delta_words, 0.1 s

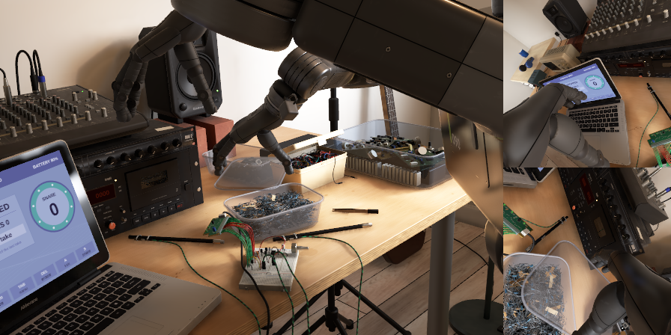R -20 342 964, 2 98 20, -99 -1 17, 96, tips 14 -23 117, 21 116 118, 4 115 120, -13 112 119, -28 108 100. L -128 156 729, 0 100 0, 100 0 -7, 96, tips 15 12 123, 21 -106 124, 4 -106 125, -13 -107 122, -28 -104 102. Camera 442, -2 33 94, 100 7 0

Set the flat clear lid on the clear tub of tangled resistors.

R right 2 down 3 near 4 cw 9t499500500i500498501m500499500r500500500l500501500 L right 0 tipaway 0
